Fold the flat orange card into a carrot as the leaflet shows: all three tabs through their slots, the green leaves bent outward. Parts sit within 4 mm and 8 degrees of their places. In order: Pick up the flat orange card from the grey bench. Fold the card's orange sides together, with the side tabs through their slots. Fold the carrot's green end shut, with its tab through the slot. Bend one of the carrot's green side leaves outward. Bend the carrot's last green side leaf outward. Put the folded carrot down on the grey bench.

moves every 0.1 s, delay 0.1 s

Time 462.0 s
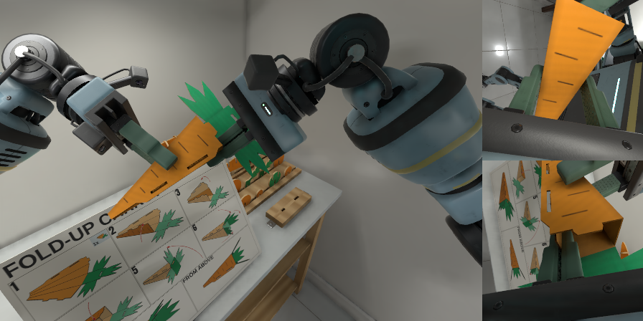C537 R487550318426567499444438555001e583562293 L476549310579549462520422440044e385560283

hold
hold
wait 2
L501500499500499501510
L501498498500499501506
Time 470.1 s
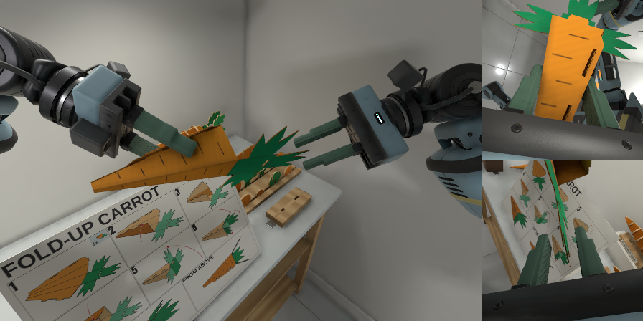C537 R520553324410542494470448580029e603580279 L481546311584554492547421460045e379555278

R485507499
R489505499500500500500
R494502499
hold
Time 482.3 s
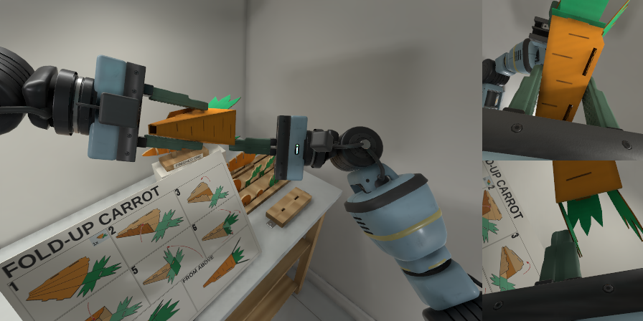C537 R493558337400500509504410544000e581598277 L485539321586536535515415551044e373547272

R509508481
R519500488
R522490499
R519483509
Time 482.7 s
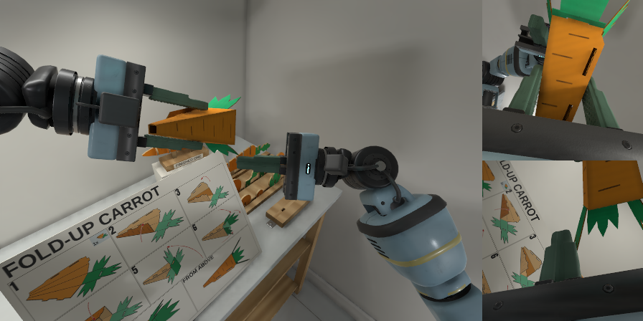C537 R498560331400501509504410544000e587603271 L485539321586536535515415551044e373547272

R516478513
R514480513
R510487508
hold
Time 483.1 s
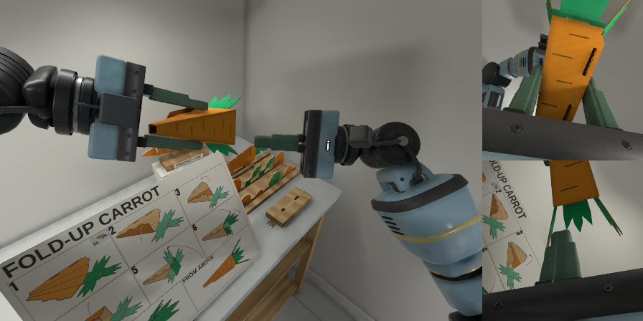C537 R505552336400501509503410544000e589598275 L485539321586536535515415551044e373547272

hold
hold
R511500499 L480502501505502506500
R523500498 L461505502510505511500
R528500497 L454505502512506513500
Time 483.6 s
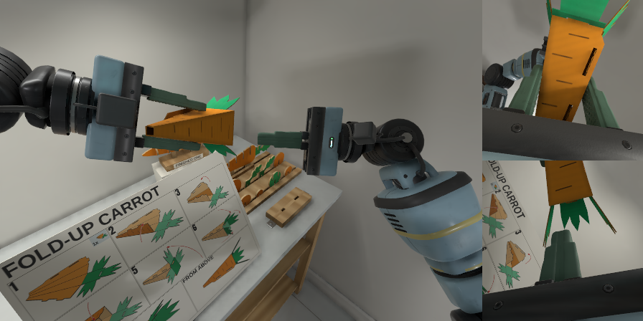C537 R509551336400500509504410544000e592597274 L479540322585540535521414546044e369548267

R527500496499501500540 L455505502512505513500
R526501496497503500540e514504489 L455506503512505513500
R525501496495504500540 L455506503512506513500e485496474
R521501496493505500540 L455505503512506513500e487498476
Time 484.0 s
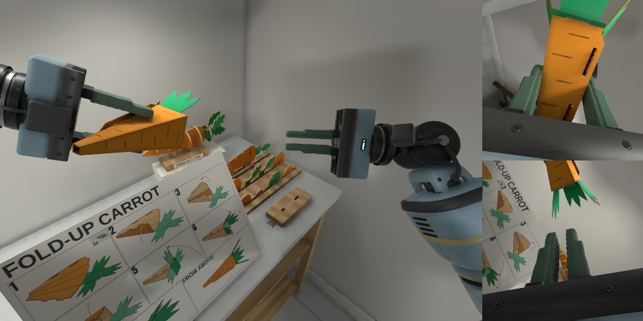C537 R519551334401501511504411545017e597598270 L462542323580548536539413530044e363548259

R518501496493506501540 L455505503513506513500e488500476
R515503497493506501540 L455507503513506513500e489501476
R513500497493506500540 L455504503513505512500e491499477
R511501497492506500535 L455506502512505513500e491498476
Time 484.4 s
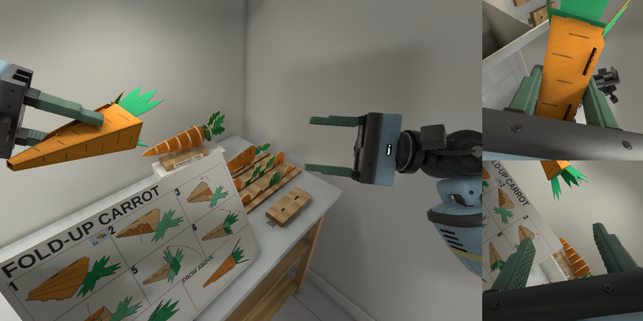C537 R528552332402501519509416554075e604599265 L442544324573556539557418509044e358547248

R510501497492506500500 L455506502512505513500
R510502497493506500500 L455506503512506513500
R510502496493506500500 L455506503512506513500
R510502496493506500500 L457510503512505513500
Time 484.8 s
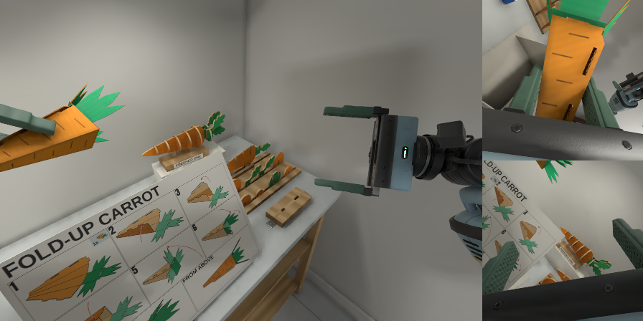C537 R532553331404504528515423562110e610598260 L422547325566561544571431490044e355547239

R510501497493506501500 L458514502513505513500
R510501497492506501500 L460519502513506513500
R510501497492506500500 L462525502512506513500
R510502497493506500500 L466533503512505512500
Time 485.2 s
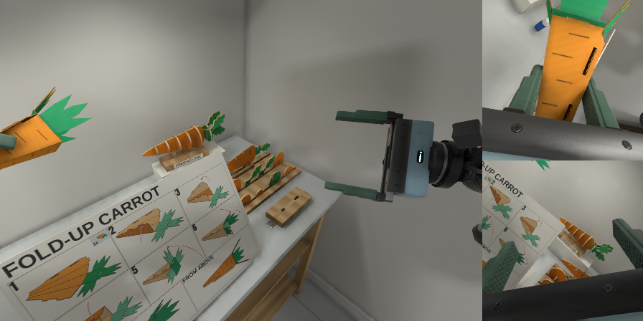C537 R537553330407507536522431569110e616597255 L404553326557564551582450472044e353546229

R510502497493506500500 L470539502512505512500
R510501496493506500500 L476545501511505512500
R510501497493506500500 L481548501510504511500
R510502497493506500500 L484551501509504510500
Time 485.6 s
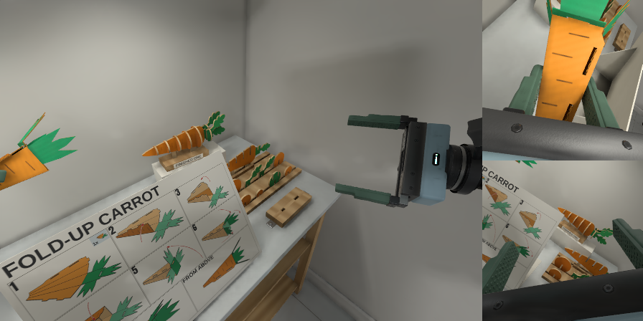C537 R541554328411512544528438574110e621594250 L391569327550564558586471458044e352544219

R510502497493506500500 L485551501509504509500
R510501497492506500500 L486551501509504509500
R510501497492506500500 L486551501509504509500
R510501496493506501500 L487550501508504509500
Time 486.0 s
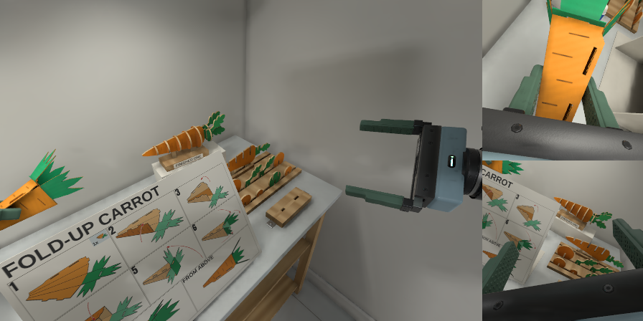C537 R546555327415517550535447577110e626590246 L384591328545562564586489450044e352544217

R510502497493507501500 L489548501507503508500
R510502497493506500500 L492544501505502506500
R510501497493506500500 L494541500503501504500
R508501497494505500500 L497538500502501502500
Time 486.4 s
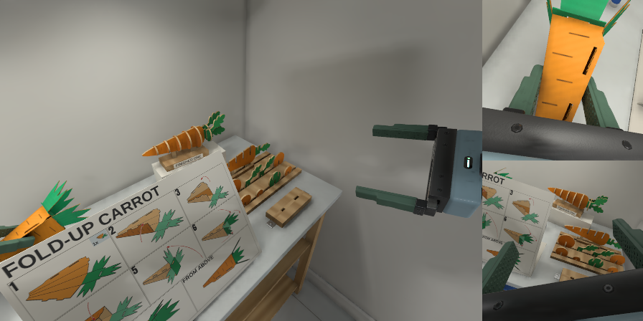C537 R551555325421523557544457579110e631585241 L379615328541560569584505446044e352549222

R506501498496503500500 L499535499
R503501499498502500500 L500533500
L500531500
L500525499
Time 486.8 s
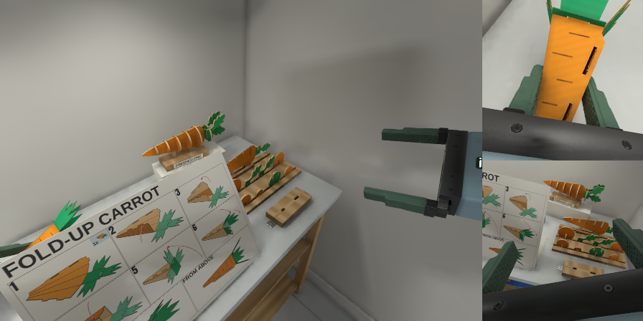C537 R553556324424526559548461579110e633584239 L379630328541559569584506446044e353554228

L500518499
L501511500
L500506500
L500503500
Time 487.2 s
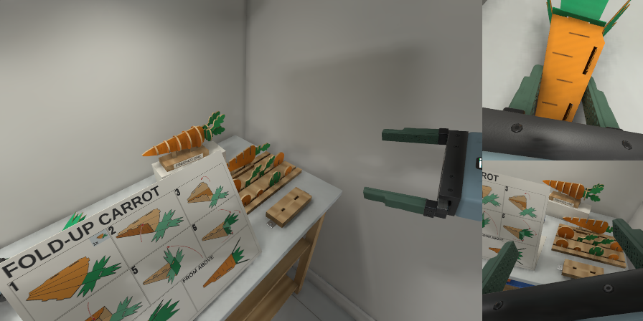C537 R553556324424526559548461579110e633584239 L379637328541559570584506446044e353556230

hold
hold
L500501500499500500536
hold
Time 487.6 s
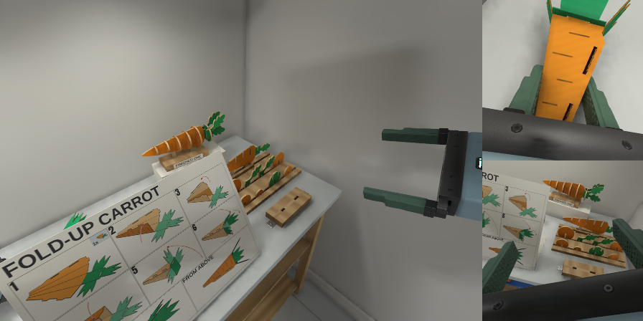C537 R553556325423526559548461579110e633584239 L379637328541559570584507446044e353556230

hold
L501500500
hold
hold
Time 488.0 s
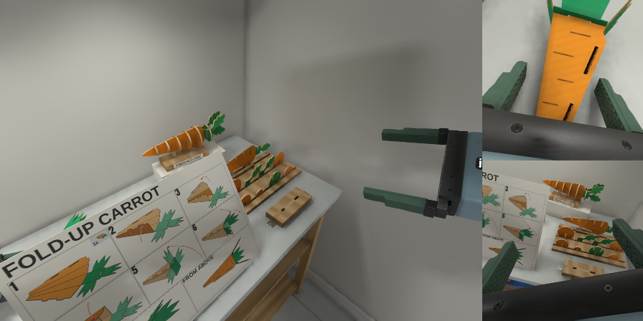C537 R553556324423526559548461579110e633584239 L379637328541560569584506446080e354556230

L499489498
L497470495
L496461494498498501530
L497467495496495501500
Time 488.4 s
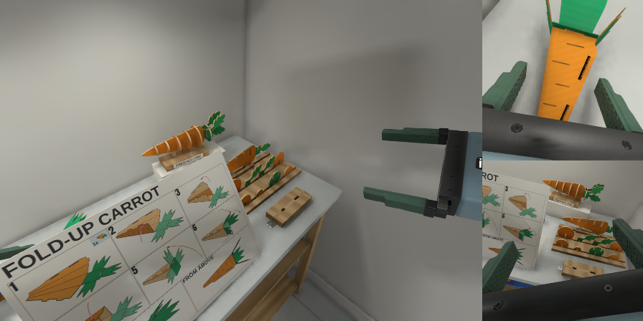C537 R553556324423526559548461579110e633584239 L378629327540560569584506446082e353553227

L498473496495493500500
Re500500500 L498475497494493500500e500483490
L497473496492492501500e501479494
L497472495491491501500
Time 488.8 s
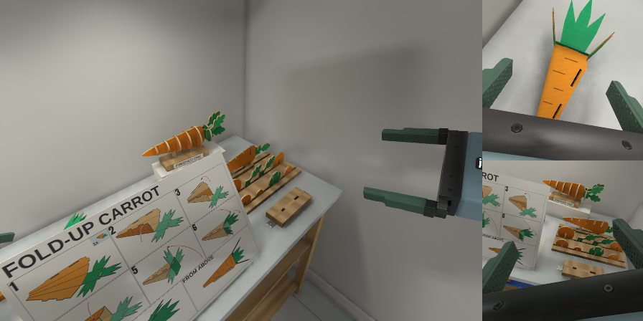C537 R553556324423526559548461579110e633584239 L377616324532568567589502455110e352544219

L497472497493490501500
L497477498494491501500
L498485498495494501500
L499493499
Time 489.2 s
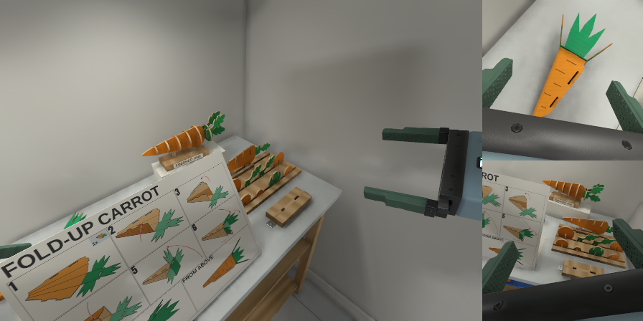C537 R553555324423526559548461579110e633584239 L376606323523574563594501466110e353538217

hold
hold
hold
hold
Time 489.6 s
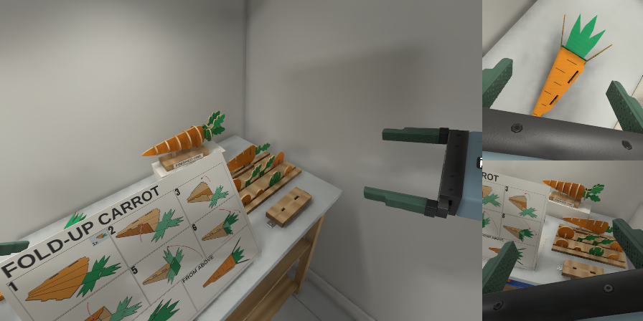C537 R553555324423526559548461579110e633584239 L376605323522575563594500467110e353537217

hold
hold
hold
hold
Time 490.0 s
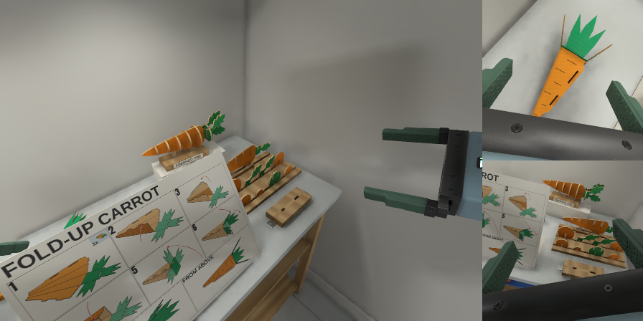C537 R553555324423526559548461579110e633584239 L376605323522575563594500467110e353537217

done
